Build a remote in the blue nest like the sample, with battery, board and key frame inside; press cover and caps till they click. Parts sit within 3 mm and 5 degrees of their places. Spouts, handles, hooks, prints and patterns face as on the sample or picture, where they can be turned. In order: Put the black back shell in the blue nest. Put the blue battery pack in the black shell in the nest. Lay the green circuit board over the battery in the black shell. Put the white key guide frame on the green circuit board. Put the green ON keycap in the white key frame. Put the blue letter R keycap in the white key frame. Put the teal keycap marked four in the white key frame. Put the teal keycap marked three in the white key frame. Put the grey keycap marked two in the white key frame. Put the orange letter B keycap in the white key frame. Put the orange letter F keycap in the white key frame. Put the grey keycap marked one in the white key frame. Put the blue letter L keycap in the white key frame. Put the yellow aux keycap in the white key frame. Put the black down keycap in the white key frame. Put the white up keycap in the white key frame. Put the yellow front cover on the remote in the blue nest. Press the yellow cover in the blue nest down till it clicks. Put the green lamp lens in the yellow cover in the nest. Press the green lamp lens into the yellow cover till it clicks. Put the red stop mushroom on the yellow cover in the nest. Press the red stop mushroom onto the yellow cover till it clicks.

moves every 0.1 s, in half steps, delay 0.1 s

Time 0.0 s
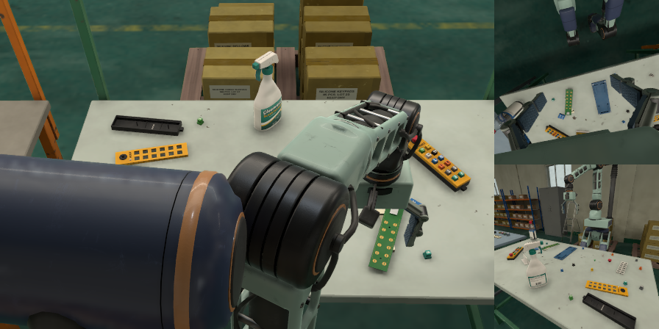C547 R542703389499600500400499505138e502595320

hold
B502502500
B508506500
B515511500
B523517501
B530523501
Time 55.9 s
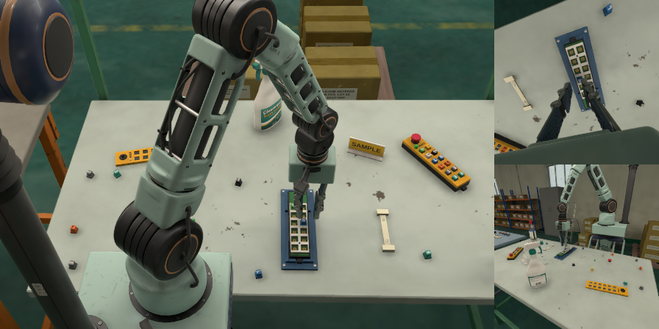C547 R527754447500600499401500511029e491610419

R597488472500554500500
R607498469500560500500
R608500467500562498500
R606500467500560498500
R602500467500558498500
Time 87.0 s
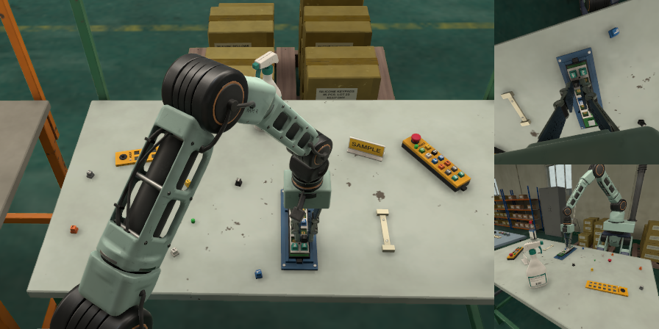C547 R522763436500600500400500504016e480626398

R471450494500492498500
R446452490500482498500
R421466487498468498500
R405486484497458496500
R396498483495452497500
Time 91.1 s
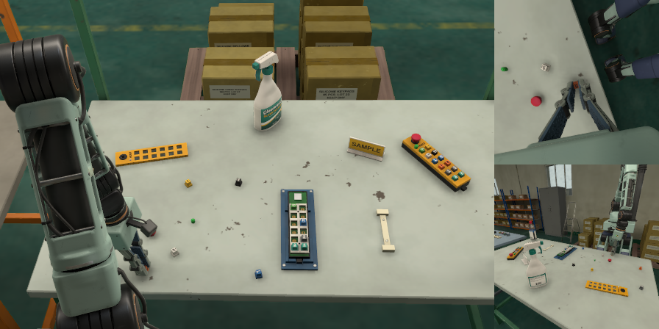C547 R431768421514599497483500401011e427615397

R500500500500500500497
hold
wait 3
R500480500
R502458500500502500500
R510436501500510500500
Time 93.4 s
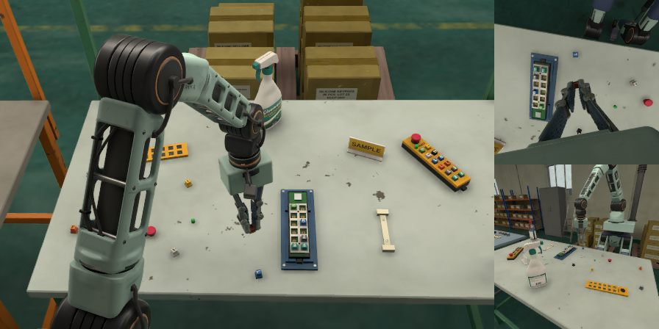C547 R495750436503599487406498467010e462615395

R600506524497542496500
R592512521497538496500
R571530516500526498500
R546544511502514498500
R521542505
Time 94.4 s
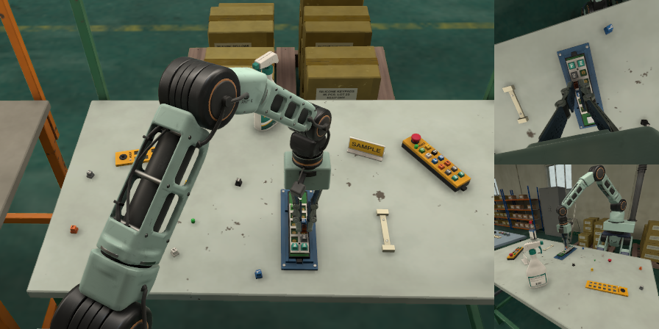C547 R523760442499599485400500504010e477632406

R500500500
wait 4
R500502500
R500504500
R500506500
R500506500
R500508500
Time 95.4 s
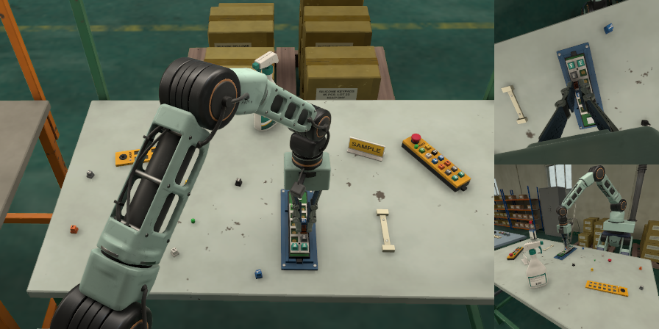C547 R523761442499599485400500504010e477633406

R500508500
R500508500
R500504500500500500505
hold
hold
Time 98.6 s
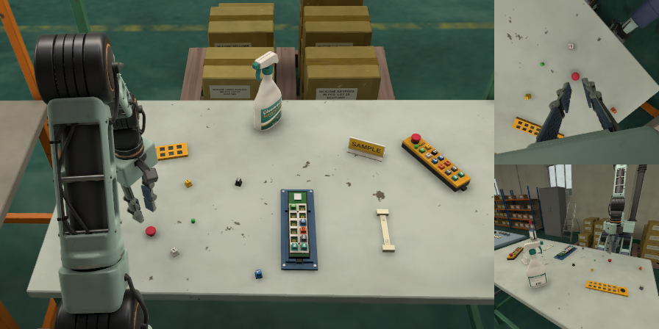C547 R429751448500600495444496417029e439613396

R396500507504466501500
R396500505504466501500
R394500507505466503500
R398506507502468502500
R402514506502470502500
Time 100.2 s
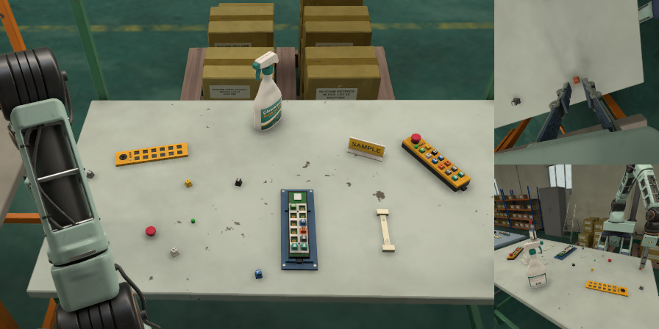C547 R385764451500600499487499401029e417626405

hold
R500510498
R500520498
R500522498502500500500
R500518500
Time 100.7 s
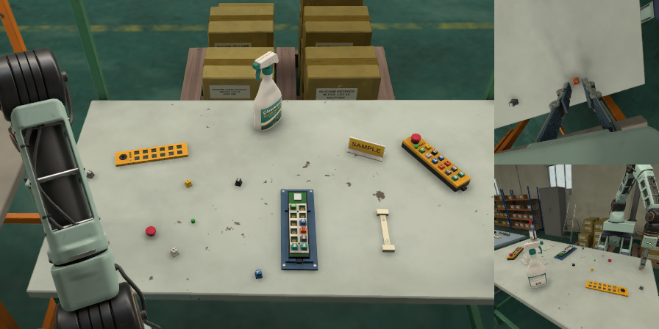C547 R385766450500600499488499401029e416627406

R500510500
R500504500
hold
R500500500500500500480
hold
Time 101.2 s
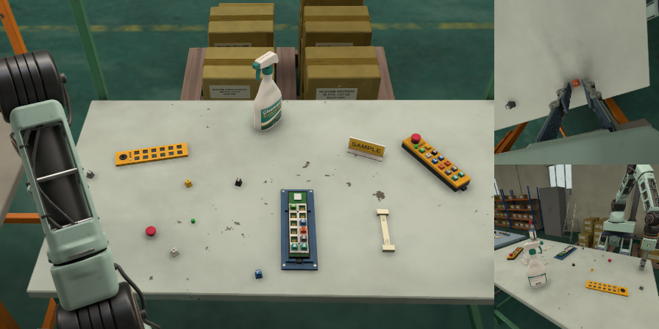C547 R385768450500600500488500401029e415628407

hold
hold
hold
hold
R500500500500500500497
hold
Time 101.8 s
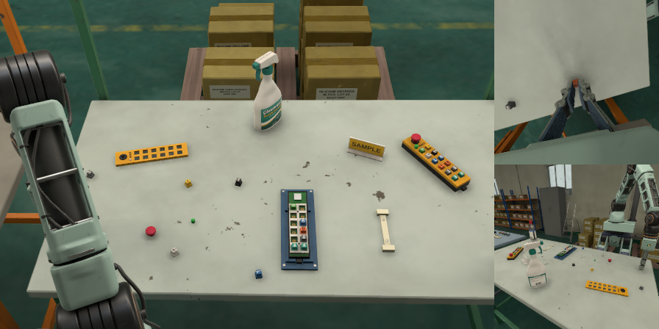C547 R385768451500600500488500401011e415628407

hold
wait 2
R500482500
R502460500
R510436499
R524426499
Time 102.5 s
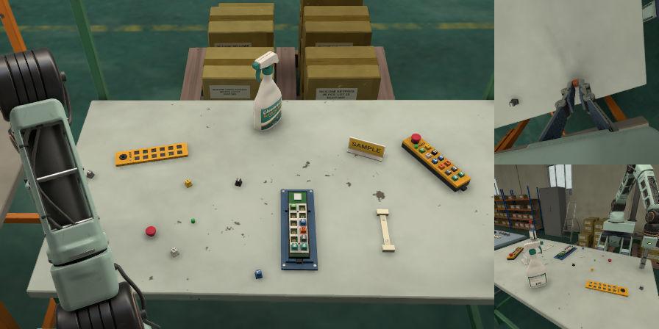C547 R385764451500600500488500401010e417625405

R554436496498498500500
R582458494
R600480494500498500500
R604496493500498500500
R606502493
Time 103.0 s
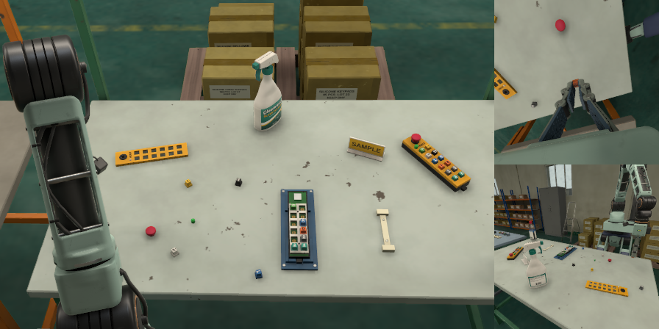C547 R401750449500600500489500401010e429615397

R604500493500498498500
R604500493500498498500
R606500493
R606500493498498500500
R604500495
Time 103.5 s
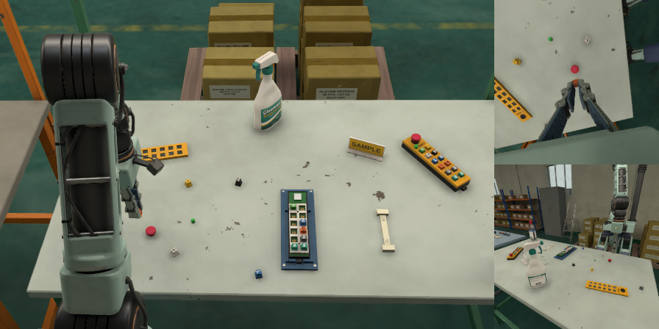C547 R427750447500600500491500400010e443611394

R604500493500498498500
R604500493
R604500493
R604500493500498500500
R604500493
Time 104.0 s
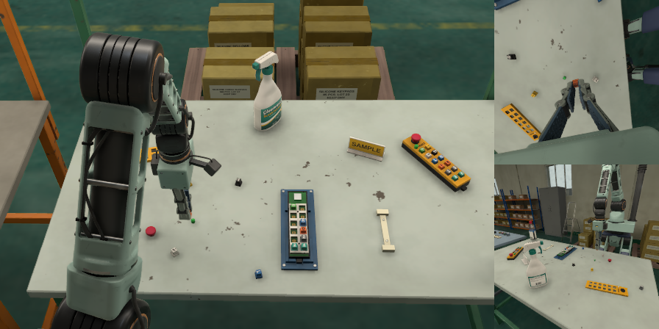C547 R458750445499600500492500400010e457611391

R606500493500498498500
R604500493500498498500
R606500495
R604500493
R604502493500498498500
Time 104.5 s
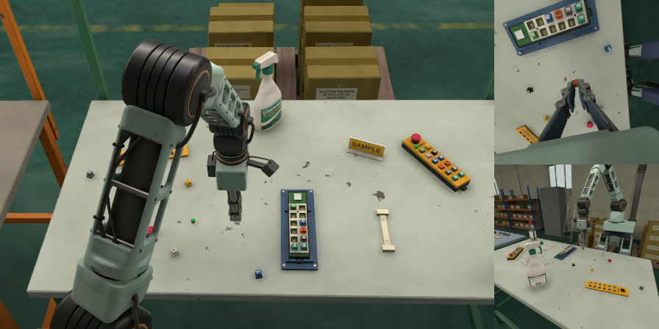C547 R487750443499600500494500400010e471614388

R604504493
R596512494e543524502
R576530495e538530511
R546544497e531532516
R524542499e520526515
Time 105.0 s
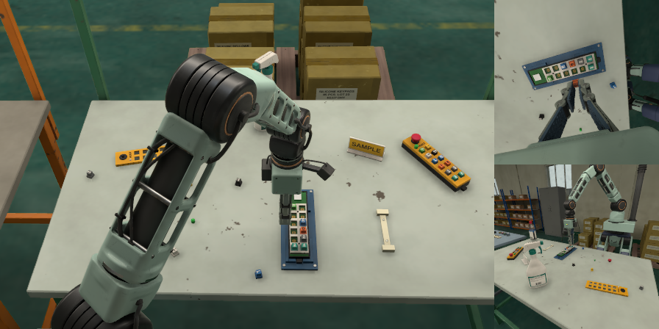C547 R513753442499600500495499400010e484620388

R506530501e510516513
R500516500502498500500e503508508
R498508500e499502504
Re498500502
hold
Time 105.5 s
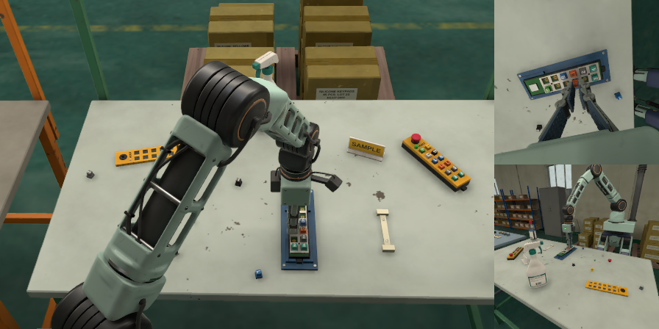C547 R516761441499600500496500400010e487625391

hold
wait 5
R502502500498500498500
R502504500
R500506502500500500500
R500508502
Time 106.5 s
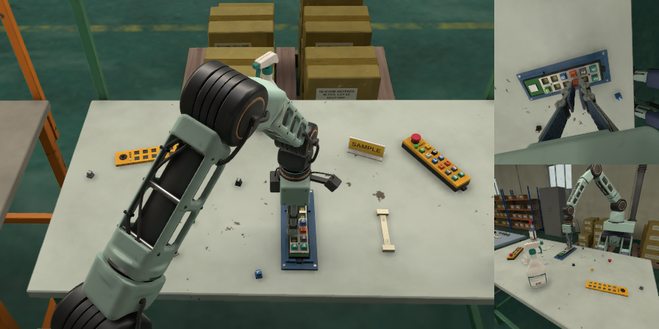C547 R516761441500600499496499400010e487625391

R500508500
R500506500
R500504500500500500505
R500502500
hold
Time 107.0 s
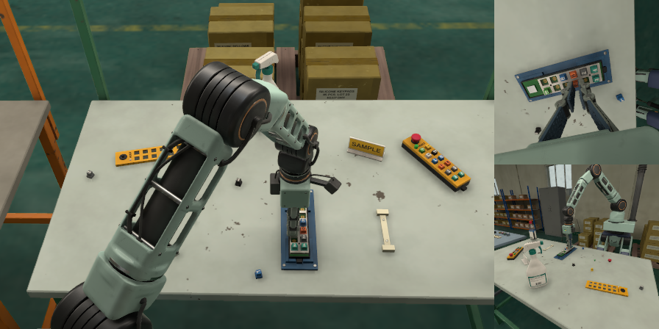C547 R516763441500600500496500400011e487626392

hold
hold
hold
R500480500
R494460503500500500513
R473448510500502500500
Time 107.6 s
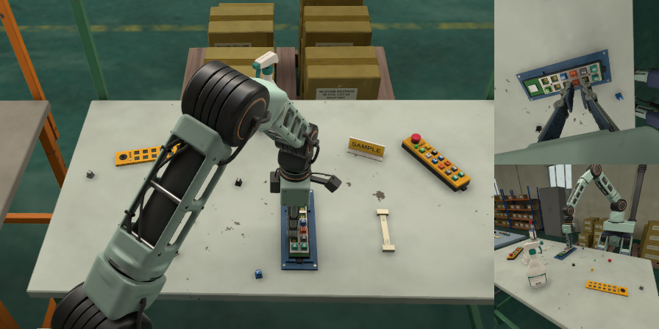C547 R516760442500600500496500400016e487625391

R448452520500504500500
R426468531500504500500
R408486538498506500500
R403498540498508500500
R401502541500510500500
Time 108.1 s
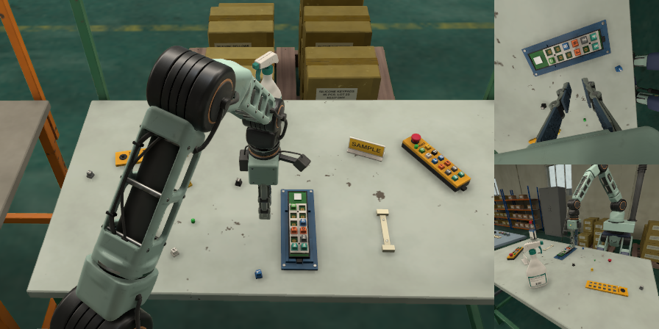C547 R498751449500600499492499400029e477618391

R403500540500510500500
R401500541500510502500
R403500540500508502500
R403500540500508500500
R403500540500510500500
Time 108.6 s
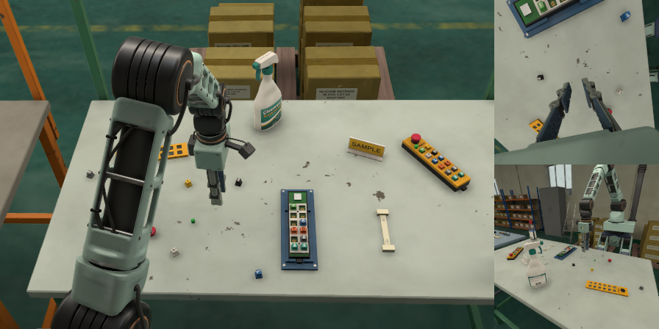C547 R471751460500600499483499401029e463619399

R401502541500510502500
R403500540502508502500
R403500540502508500500
R403500540500510500500
R401500541500510502500
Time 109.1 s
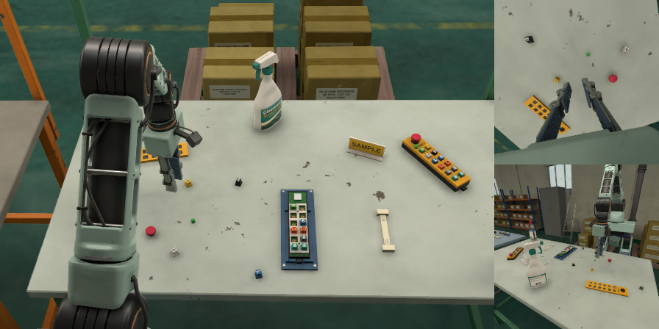C547 R444752471501600499474499403029e450622406

R401500541500510502500
R403500540500508500500
R405502540500508500500
R403500540502510502500
R403500540502510502500
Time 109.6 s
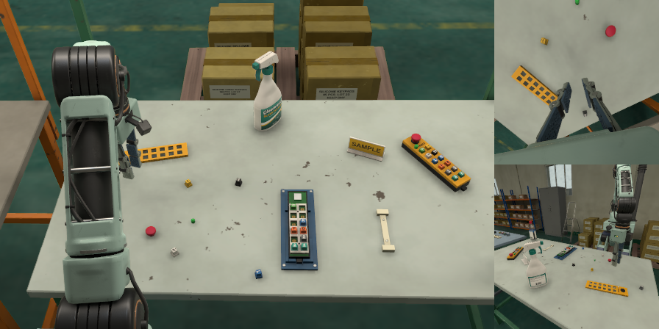C547 R418752483500600499466499406029e435630413

R403500540502508500500
R401506541500508500500
R406514538500508502500
R426532531502506502500
R449548522
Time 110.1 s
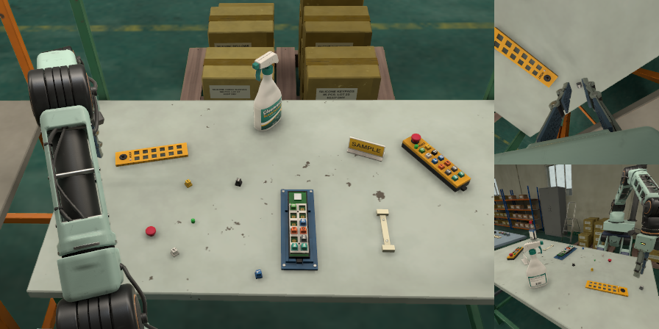C547 R392754493500600499458499409029e421643420

R473548512
R491538505500502502500
R500522502
R502510500
R500504500
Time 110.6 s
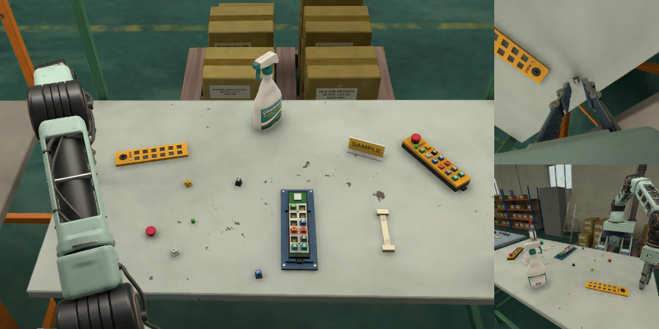C547 R386764496500600499457499410029e416654423

R500502500
hold
hold
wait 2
R500506500502498500500
R500514498
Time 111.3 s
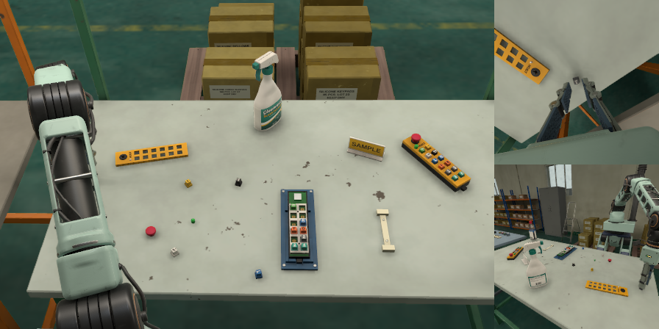C547 R386764495500600499457499410029e416654423

R500516498500498500500
R500514500
R500508502
hold
R500500500
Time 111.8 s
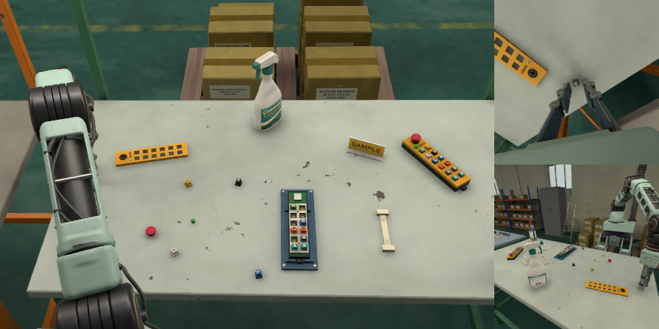C547 R386767495500600500458500409029e416655424

R500500500500500500480
R500500500
hold
hold
hold
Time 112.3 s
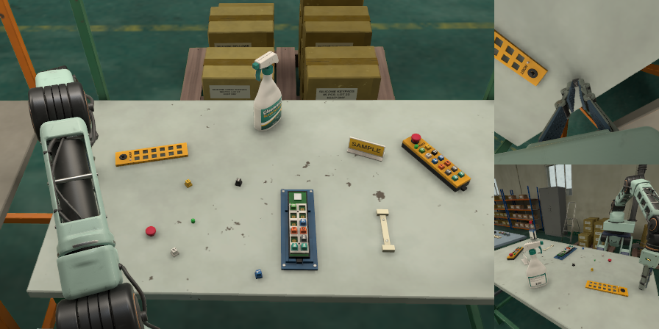C547 R386767495500600500458500409011e416655424

hold
R500500500500500500497
hold
hold
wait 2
R500480500
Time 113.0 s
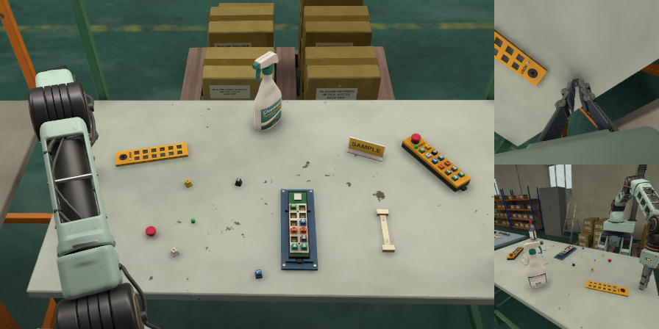C547 R386767495500600500458500409011e416655424

R502458500
R510434497500504500500
R523426489500508498500
R549436477500514498500
R576460465500520500500
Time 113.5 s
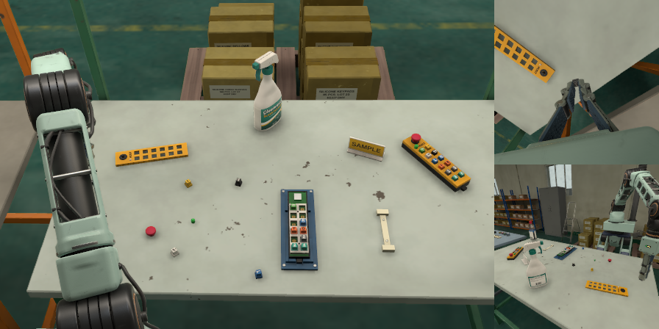C547 R390753494500600500454500411010e418646421

R591480460500524500500
R593494458498526500500
R593500458498526500500
R599500457498526498500
R597500458500524498500e531464475
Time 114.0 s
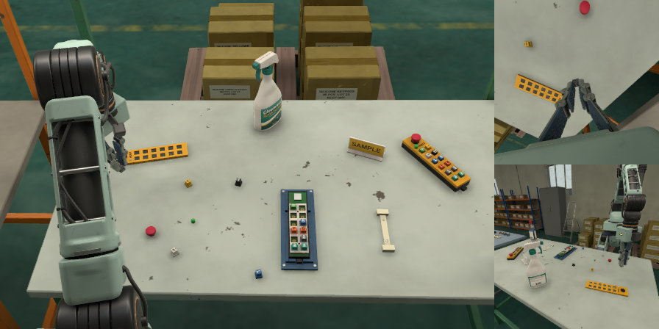C547 R415749483500600500435500424010e429630413

R595500458500524500500e531468475
R595500458498526500500
R595500458498526498500
R597500458500526498500
R595498458500526500500
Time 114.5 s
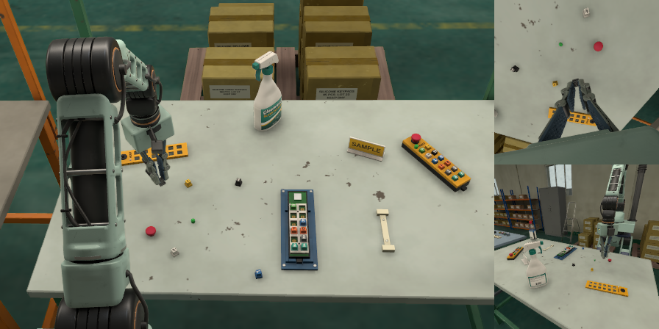C547 R441749471501600500419501442010e439621406

R595500458498526498500
R597500458498524498500
R593500458500524500500
R595500458500526500500
R597500458500526498500
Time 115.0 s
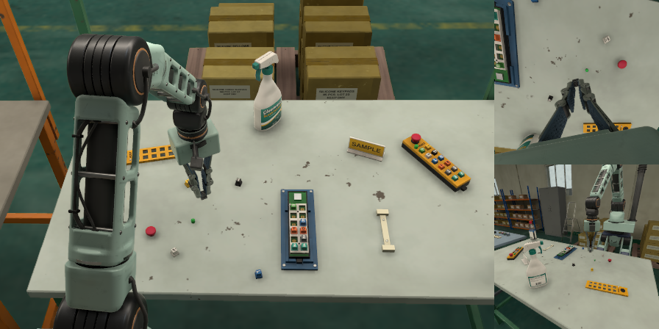C547 R467749459501600500407500463010e449616400

R595500458500524498500
R595500458500524498500
R597500456500526498500
R597500458500526498500
R595500458500526500500
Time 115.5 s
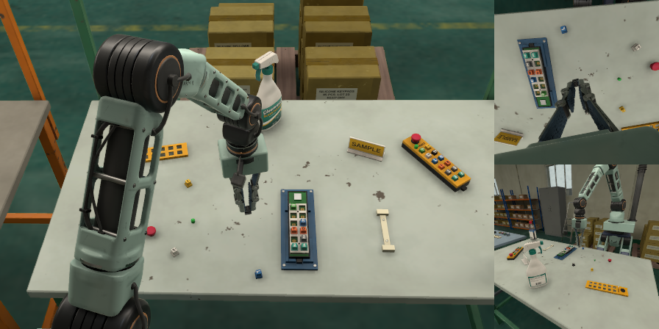C547 R493749447502600500401502487010e460615396

R593506458500522500500
R589512461500518498500
R569530472500512498500
R544544481
R519542491500502500500
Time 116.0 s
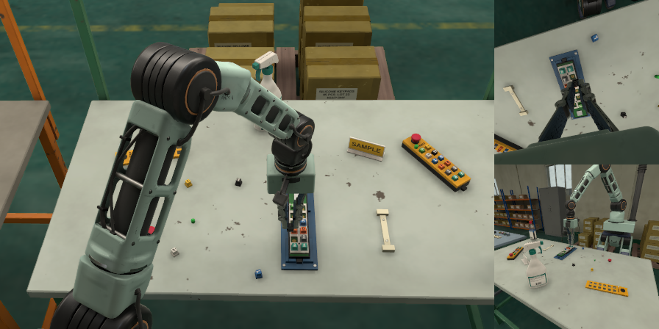C547 R514752438502600500400502503010e471618394

R506528497
R500516500
R500508500
hold
R500500500
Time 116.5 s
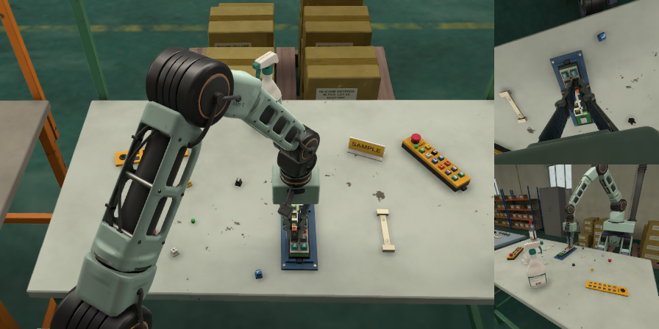C547 R517759437502600500400502504010e475622397

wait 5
R500502500
hold
R500504500
R500506500
hold
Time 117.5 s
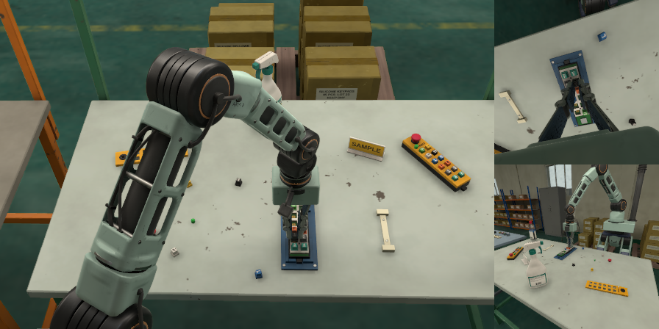C547 R517760437502600500400502504010e475623397

R500504500
hold
hold
R500496500
R500492500
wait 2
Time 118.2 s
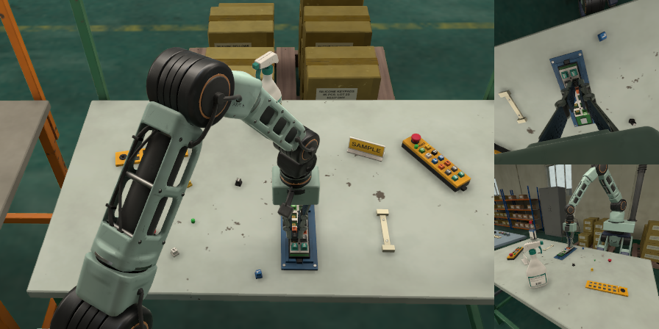C547 R517760437502600500400502504010e475622397

hold
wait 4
R500500498
R500502498500500502500
R500504500
R500506500
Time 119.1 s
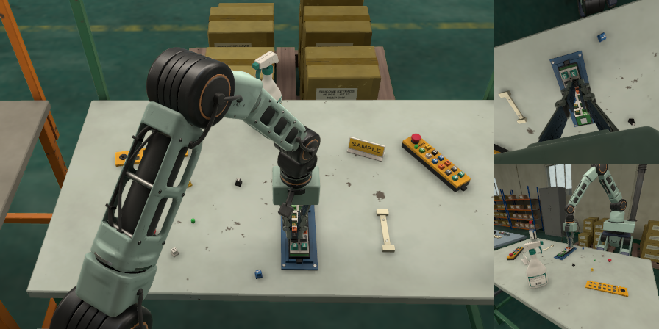C547 R517760436501600500400501504010e476622397

hold
R500502500
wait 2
R500496500
R500492500
hold
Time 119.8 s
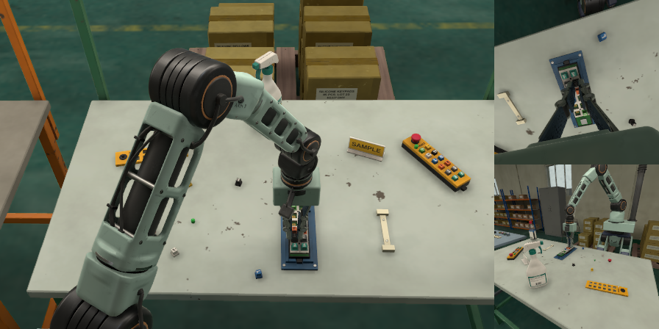C547 R517761437501600500400501504010e476623397

R500498500
hold
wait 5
R500502500500498498500
R500504500
R498506500500500500500
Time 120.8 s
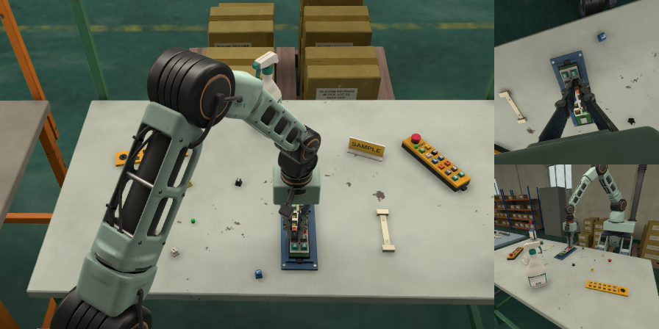C547 R517760437501600500400501503010e476622397

hold
R500504500
hold
hold
hold
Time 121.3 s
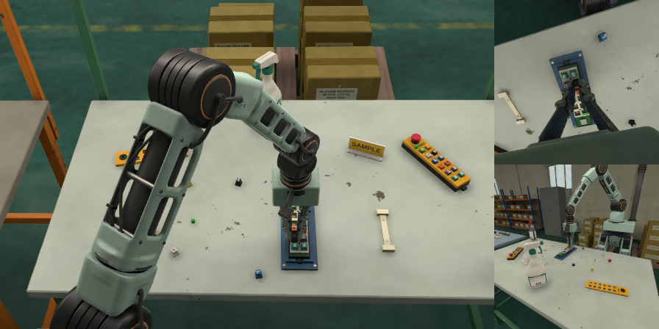C547 R517761437501600500400501503010e476623397

R500500500500500500504
hold
hold
hold
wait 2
R495482497
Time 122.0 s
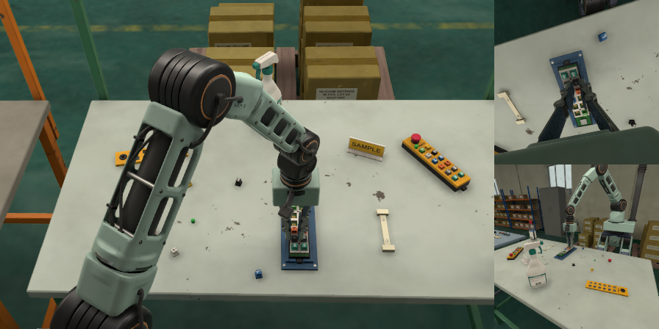C547 R517761437501600500400501503015e476623397

R488466490500498500514
R467470470500494500500
R448484451500488502500
R437494442498484502500
R437502442498484502500
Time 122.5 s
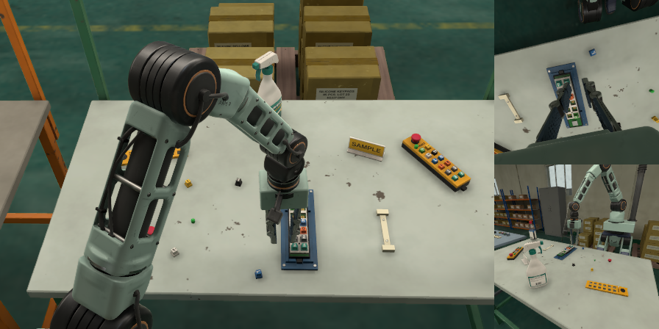C547 R509755429501600500400501497029e471616391

R440518446498484502500
R453530454500486502500
R469536470
R486532486498496500500
R496522499
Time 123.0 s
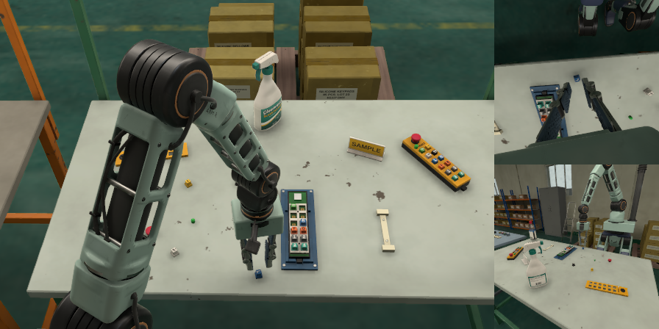C547 R496760418500600500401500486029e469612387

R498512500
hold
hold
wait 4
R502508502
R502516502502500502500
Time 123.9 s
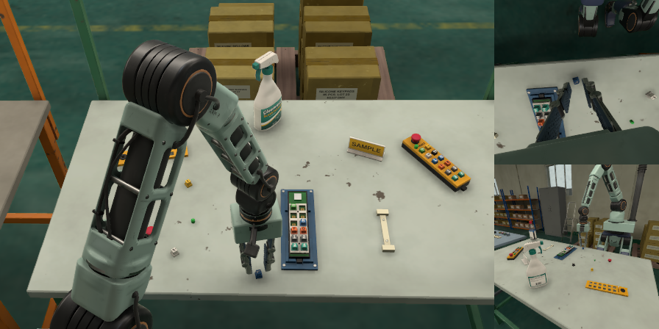C547 R496763417500600499401500485029e470614389

R500518502
R500514500
R500508500
hold
hold
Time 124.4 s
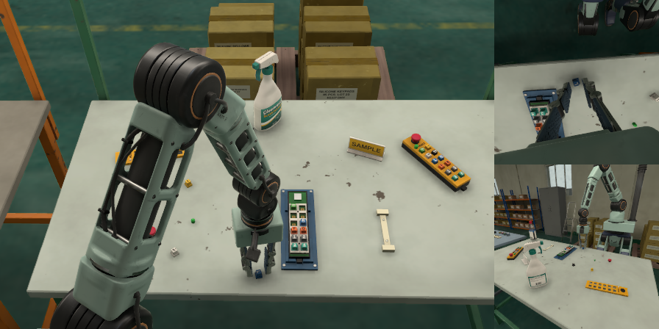C547 R496767418499600500401499485029e473616391

R500500500500498500480
hold
hold
hold
hold
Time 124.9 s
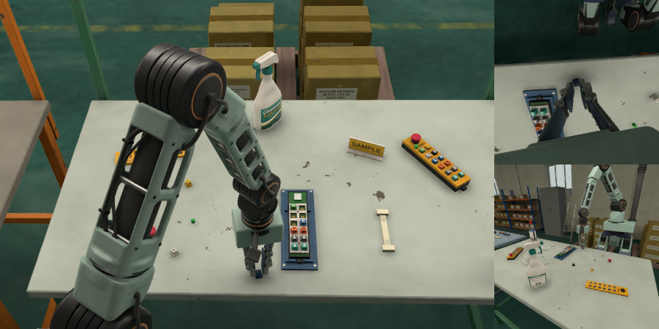C547 R496767418499600500401499484011e473616391

hold
R500500500500500500497
hold
hold
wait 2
R500482500
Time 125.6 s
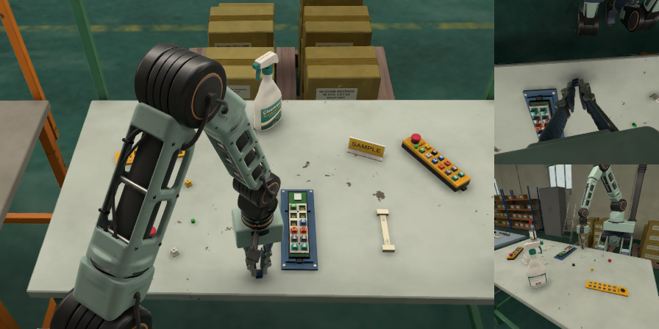C547 R496767418499600500401499484010e473616391

R500462502500494500500
R505446509500474498500
R513446520500452500500
R523458533500440500500e501490482
R532472542502436500500
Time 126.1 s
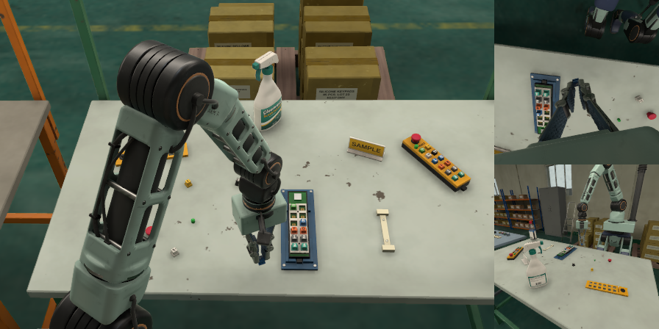C547 R498756421499600500408500460010e470611384

R534484550502434500500
R536494551500434498500
R536500553500434498500
R536502555502434498500
R538502551504436499500
